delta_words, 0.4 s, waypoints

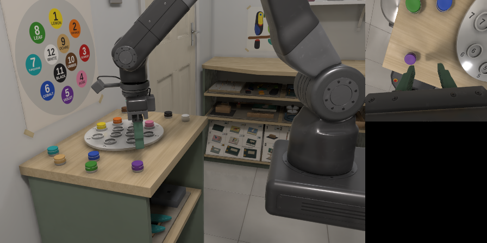R -119 316 746, 0 100 1, -19 -1 98, 46. Base. Camera 383, -1 34 94, 100 3 0

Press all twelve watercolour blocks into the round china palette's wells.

R left 2 down 8 near 40 tipaway 0 B500500500
